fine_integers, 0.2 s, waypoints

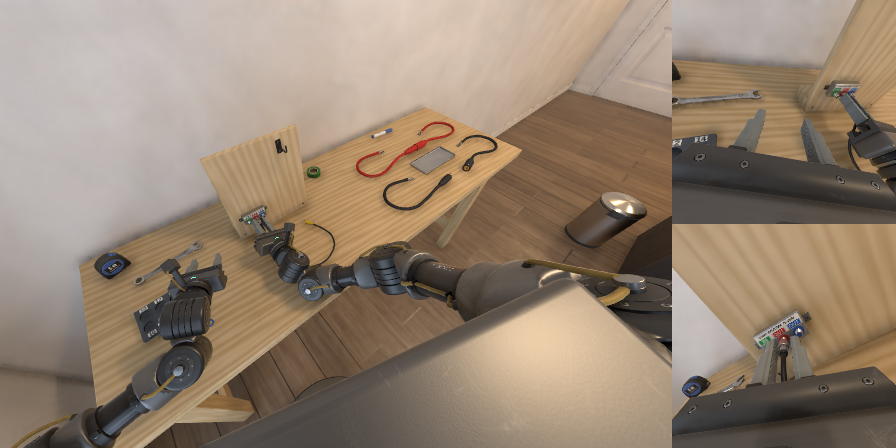R 677 23 935, 95 30 0, 28 -90 -33, 20. L 561 180 967, 91 -4 -42, -5 -100 0, 50. Base. Camera 121 -28 1534, 59 -23 -77, -36 -93 0
67682,2348,93485,-19516,323,-18555,1973,56057,18022,96745,26240,-568,16772,5039,0,0,0

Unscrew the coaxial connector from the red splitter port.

67696,2357,93469,-17331,4878,-15094,1973,56064,18048,96752,26223,-542,16761,5039,3,-2,-2
